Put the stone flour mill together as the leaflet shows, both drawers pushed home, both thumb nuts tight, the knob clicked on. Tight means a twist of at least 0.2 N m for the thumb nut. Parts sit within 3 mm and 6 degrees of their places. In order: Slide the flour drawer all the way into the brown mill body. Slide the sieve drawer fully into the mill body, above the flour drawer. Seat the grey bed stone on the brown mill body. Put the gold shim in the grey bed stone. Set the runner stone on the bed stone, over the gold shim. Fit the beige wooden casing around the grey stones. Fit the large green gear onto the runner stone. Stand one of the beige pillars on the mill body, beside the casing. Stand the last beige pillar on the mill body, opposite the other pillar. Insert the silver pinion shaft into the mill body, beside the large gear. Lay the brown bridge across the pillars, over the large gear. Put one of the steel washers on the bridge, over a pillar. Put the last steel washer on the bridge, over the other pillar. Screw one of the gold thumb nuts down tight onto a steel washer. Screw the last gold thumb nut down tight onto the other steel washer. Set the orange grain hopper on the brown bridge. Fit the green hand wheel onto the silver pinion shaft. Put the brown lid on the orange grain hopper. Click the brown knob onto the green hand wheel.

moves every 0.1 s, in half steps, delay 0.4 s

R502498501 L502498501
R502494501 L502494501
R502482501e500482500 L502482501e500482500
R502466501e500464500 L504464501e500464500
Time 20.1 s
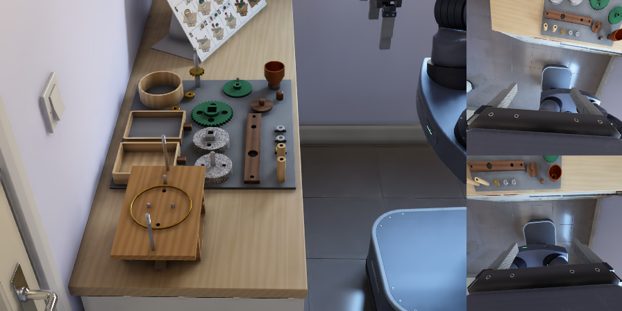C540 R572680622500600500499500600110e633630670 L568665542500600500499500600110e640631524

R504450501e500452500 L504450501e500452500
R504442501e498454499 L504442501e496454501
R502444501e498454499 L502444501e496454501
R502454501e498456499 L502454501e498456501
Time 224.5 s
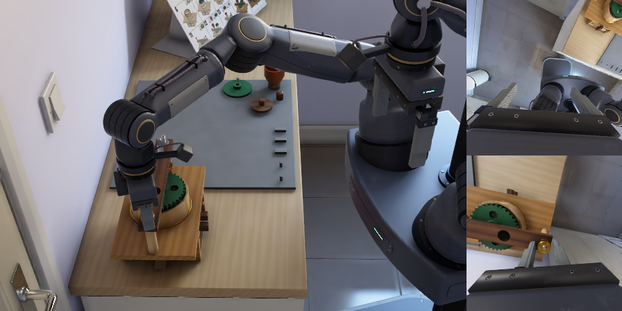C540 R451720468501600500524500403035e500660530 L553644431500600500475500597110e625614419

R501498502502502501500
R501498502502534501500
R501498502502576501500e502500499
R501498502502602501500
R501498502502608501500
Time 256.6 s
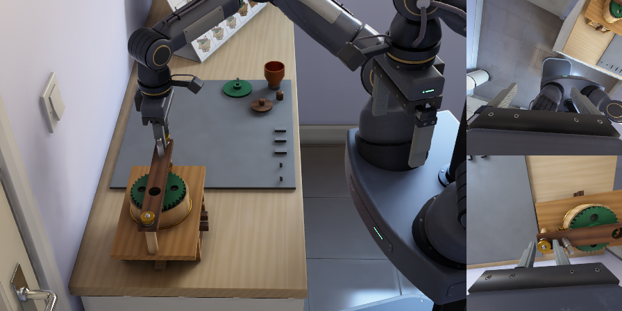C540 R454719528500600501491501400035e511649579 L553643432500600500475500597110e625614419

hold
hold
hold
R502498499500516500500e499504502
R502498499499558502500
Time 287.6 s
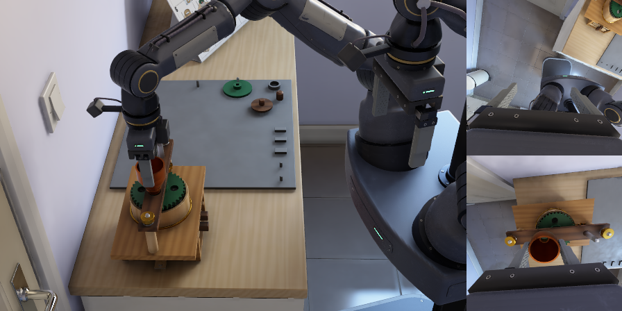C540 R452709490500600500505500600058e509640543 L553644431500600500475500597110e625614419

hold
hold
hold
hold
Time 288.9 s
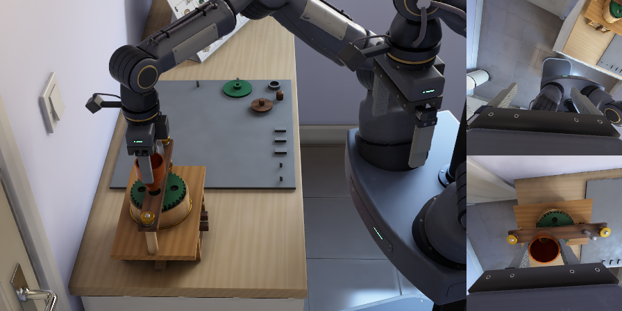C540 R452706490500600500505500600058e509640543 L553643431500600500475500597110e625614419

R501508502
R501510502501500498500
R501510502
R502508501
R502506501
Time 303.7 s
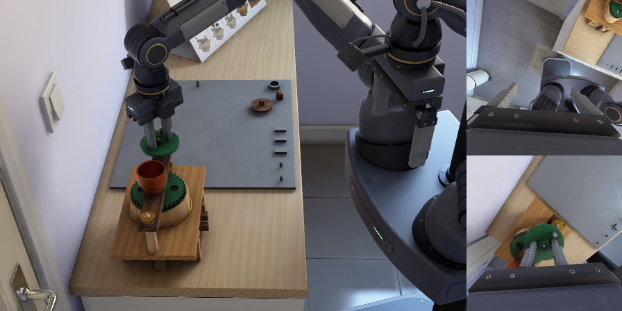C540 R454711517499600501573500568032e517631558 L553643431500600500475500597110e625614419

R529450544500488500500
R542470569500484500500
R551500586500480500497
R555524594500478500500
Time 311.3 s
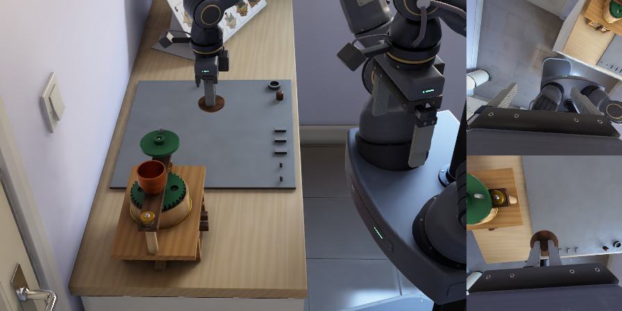C540 R479708547500600501505499600015e544619577 L553643431500600500475500597110e625614419

R455470401
R455478401
R455486399
R453500398
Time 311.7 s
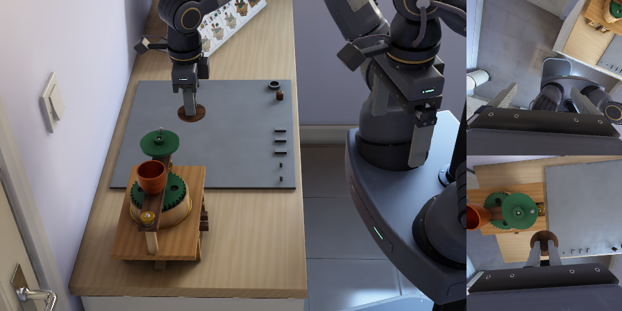C540 R469700527501600501505499600015e531623570 L553643431500600500475500597110e625614419

R457514408
R469524430
R479524452
R490516478
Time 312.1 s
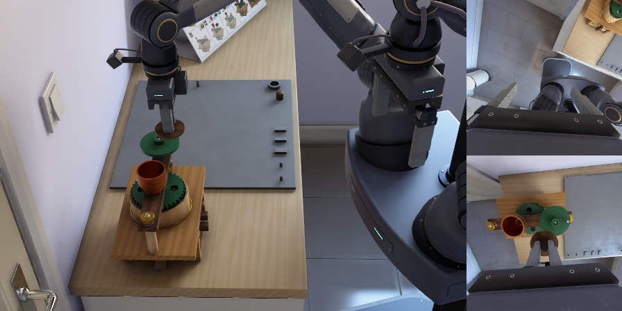C540 R461695509501600501505499600015e519630556 L553643431500600500475500597110e625614419

hold
hold
hold
hold
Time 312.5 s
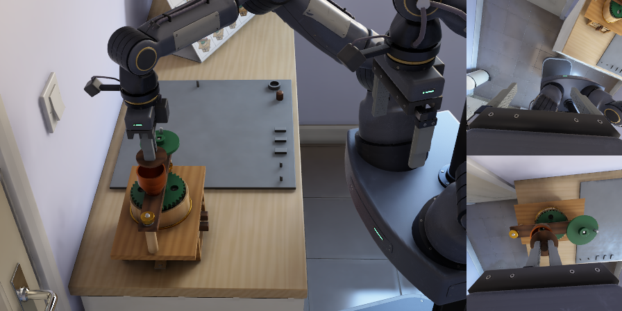C540 R452699490501600501505499600015e511638542 L553644431500600500475500597110e625614419

hold
R503498503
hold
hold
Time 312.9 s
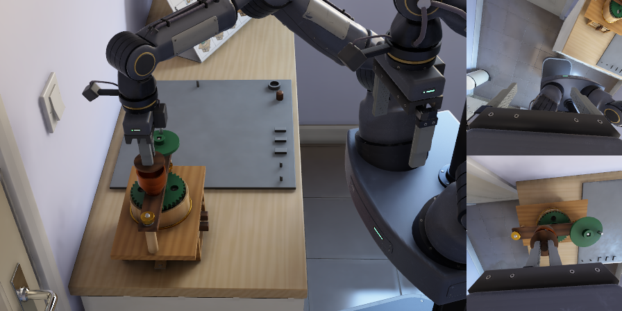C540 R452700490500600500505500600015e510638541 L553644431500600500475500597110e625614419

hold
R501502502
R501506502e496506507
R501510502
R501510502
R501508502499500502500
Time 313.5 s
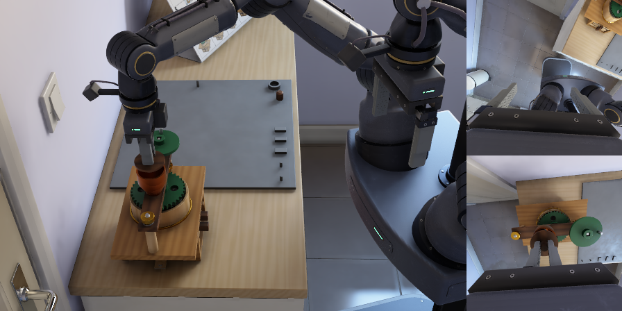C540 R452700490500600500505500600015e511638542 L553644431500600500475500597110e625614419

R503508503
R503506503
R501506502
R501508502
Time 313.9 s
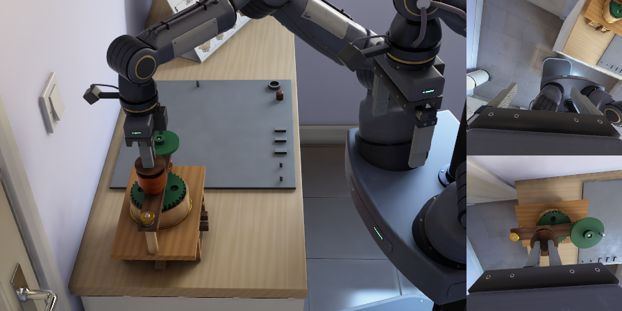C540 R452702490500600500505500600015e510639543 L553644431500600500475500597110e625614419

R502510501
R502508501
hold
hold
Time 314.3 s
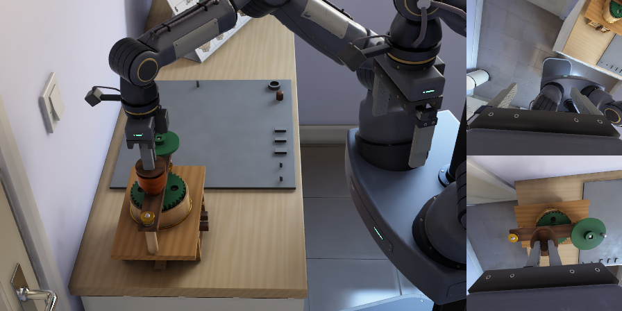C540 R452704490499600500505500600015e510639543 L553644431500600500475500597110e625614419

R502500501500500500510
hold
hold
hold
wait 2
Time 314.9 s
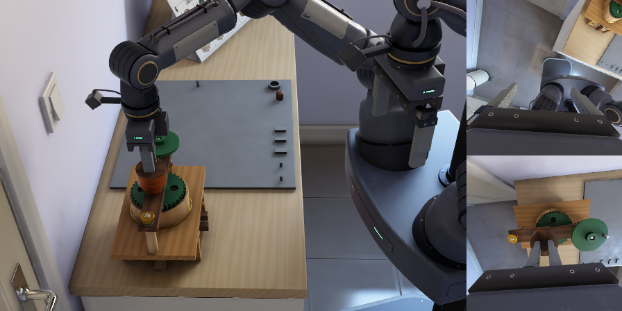C540 R452705490500600500505500600015e509639543 L553644431500600500475500597110e625614419

R501488502
R501472502
R509452513
R521438534
R534444562
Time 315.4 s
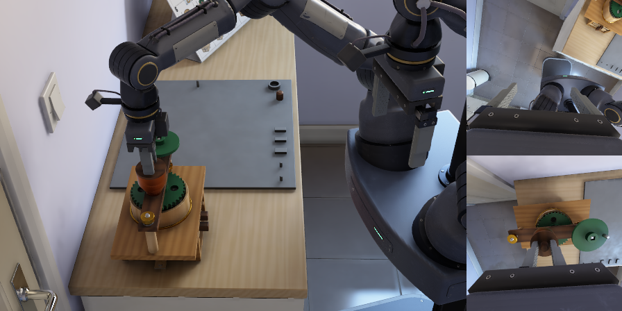C540 R452705490500600500505500600025e509640543 L553644431500600500475500597110e625614419

R546470585
R554496598500500500506
R557514603e558464586
R556522600
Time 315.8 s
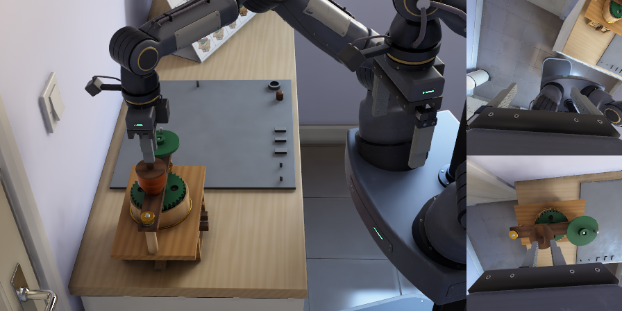C540 R453699492500600500505500600025e512636545 L553644431500600500475500597110e625614419

R552528597
R553532595
R553536595
R553538595
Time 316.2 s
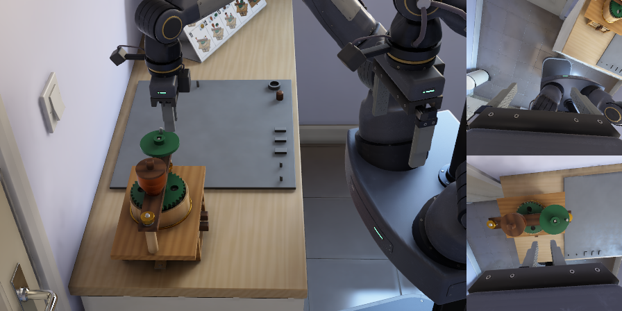C540 R462694509499600500505500600025e524626562 L553643431500600500475500597110e625614419

R553540595
R553540595501500498500
R552542593
R552544593
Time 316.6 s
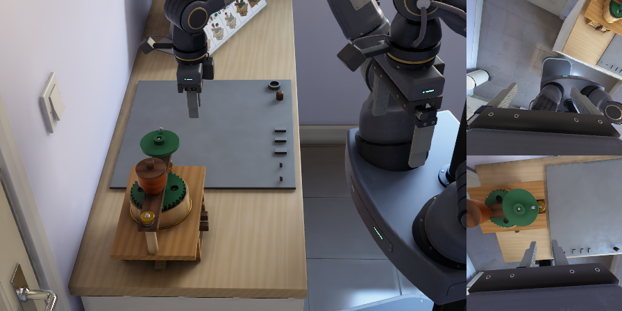C540 R473700529499600500505500600031e537621573 L553643431500600500475500597110e625614419

R552544593
R550544590
R552546593
R550546590500500500500
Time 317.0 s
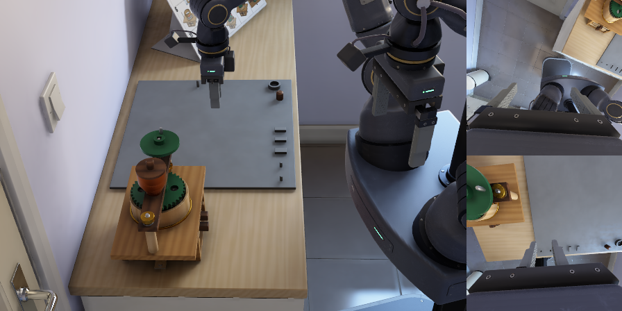C540 R484710550500600500505500600031e549617578 L553643431500600500475500597110e625614419

R552548593
R550550590
R550550590
R548550590
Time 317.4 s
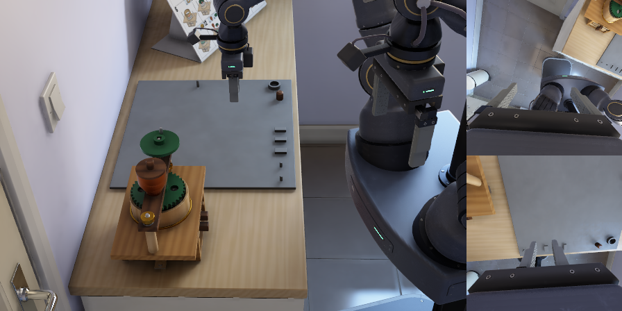C540 R494720569500600500505500600031e557615580 L553643431500600500475500597110e625614419

R550550590
R550550590
R550550590
R548552590e494530546
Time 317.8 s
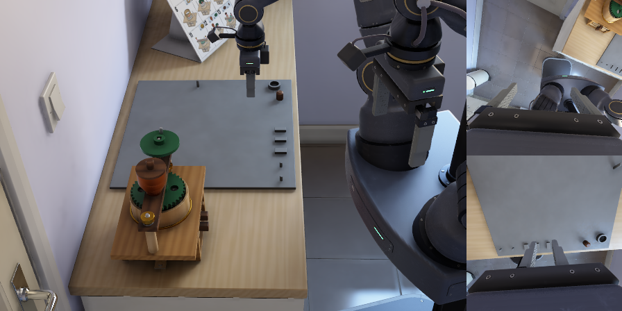C540 R504730588500600500505500600031e559615582 L553643432500600500475500597110e625614419

R548550585
R541544573
R531534555
R519520533
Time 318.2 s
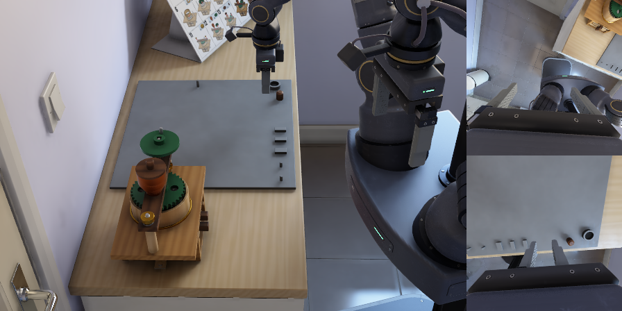C540 R514741606500600500505500600031e557619588 L553643432500600500475500597110e625614419

R508506515
hold
hold
hold
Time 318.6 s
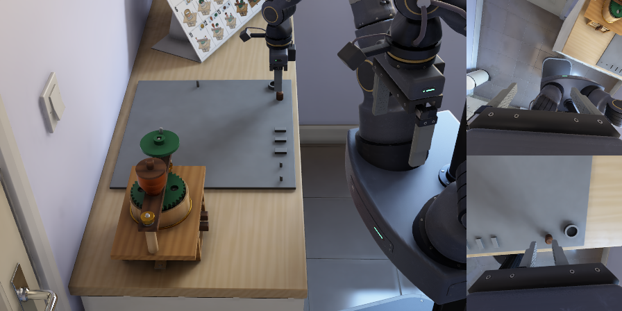C540 R523750622500600500505500600031e556625597 L553643432500600500475500597110e625614419

hold
hold
R501498496
hold
hold
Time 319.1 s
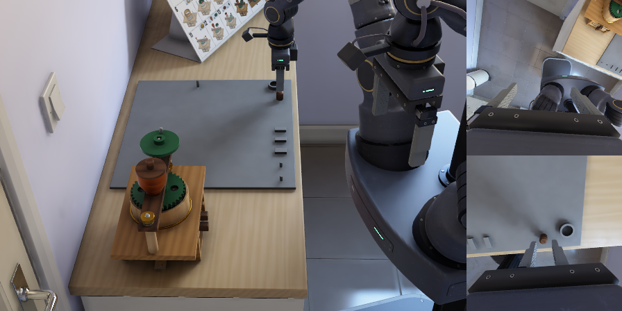C540 R523751624500600500505500600031e556626598 L553643432500600500475500597110e625614419

hold
R501512498
R501526496
R501534498
R502534499
R502528499
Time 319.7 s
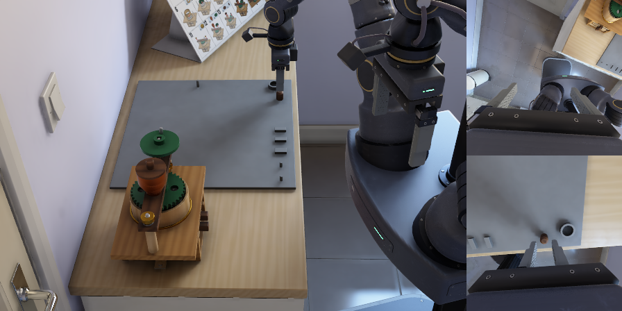C540 R523751623500600500505500600031e556626598 L553643432500600500475500597110e625614419

R502520499
R500510500
R500504500
hold
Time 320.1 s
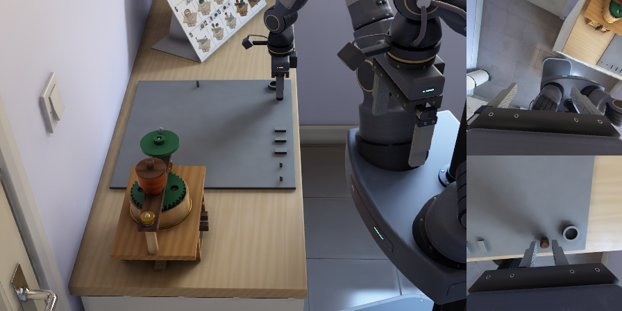C540 R523756623500600500505500600031e554630601 L553643432500600500475500597110e625614419

R502498499
hold
hold
R501498498500500500469
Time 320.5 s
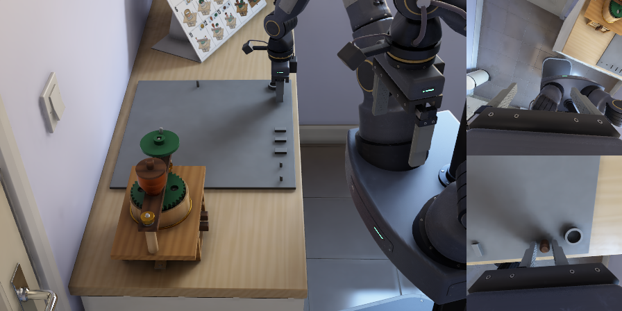C540 R523760623500600500505500600031e552632602 L553643432500600500475500597110e625614419

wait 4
R502500501
R502496501
R502488501
R495470490500496500500
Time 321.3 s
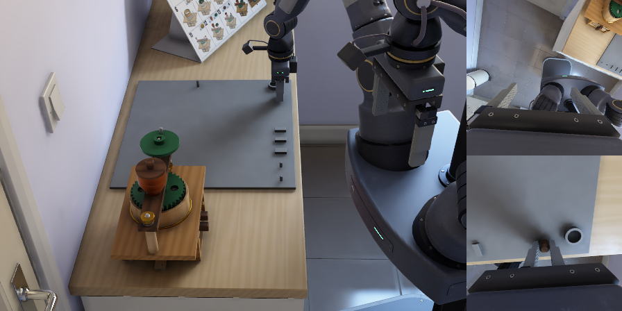C540 R523760623500600500505500600020e552632602 L553643432500600500475500597110e625614419

R481450471500488500500
R467436448500476500500
R454432430500466500500
R446432421500462500500
